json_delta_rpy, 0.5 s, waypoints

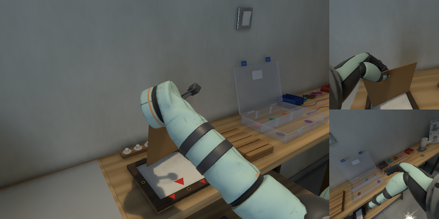R 375 -83 347, 23 78 -57, 88 -42 -22, 81, tips 13 -10 103, 18 89 104, 3 90 105. L 402 685 184, 53 -41 -74, -77 -59 -23, 0, tips 13 -35 105, 17 -46 105, 4 -46 105. Base. Camera -120 747 413, 92 -11 -37, -13 -99 -5

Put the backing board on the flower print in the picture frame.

{"right": {"position": {"x": 0.2, "y": -0.5, "z": -0.1}, "rotation": {"roll": -0.5, "pitch": 0.0, "yaw": 0.0}}, "left": {"position": {"x": -8.3, "y": 13.9, "z": -2.1}, "rotation": {"roll": 0.3, "pitch": 0.1, "yaw": 0.2}, "thumb": {"thumb_x": 1.8, "thumb_y": -13.1, "thumb_z": -5.1}, "index": {"index_x": -0.5, "index_y": 8.2, "index_z": -3.1}, "middle": {"middle_x": 0.1, "middle_y": 4.9, "middle_z": -2.2}}, "base": {"forward": -0.1, "left": -0.2, "turn_left": 0.0}}
